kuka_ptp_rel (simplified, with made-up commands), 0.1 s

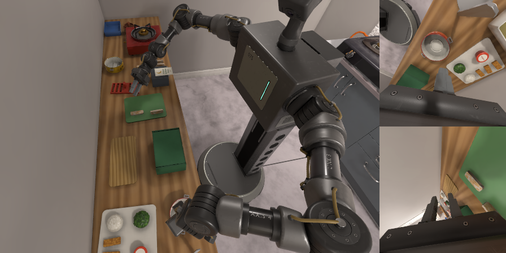R joints 69 67 -102 94 4 16 -8, 604 -348 141, 63 68 -39, -40 -15 -91, 26. L joints 108 50 -116 95 -63 17 67, 559 349 201, 9 -26 -96, 94 34 0, 0. Torso joints 763. Base. Camera 601 484 931, -22 -53 -82, -94 33 4

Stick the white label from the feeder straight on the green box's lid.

R: PTP_REL {A1 -0.05, A2 0.04, A3 0.00, A4 -0.06, A5 0.07, A6 0.11, A7 0.00}
L: PTP_REL {A1 0.04, A2 -0.03, A3 0.03, A4 0.12, A5 -0.04, A6 -0.06, A7 0.14}
SET_base({forward -0.5, left 0.0, turn_left -0.16})
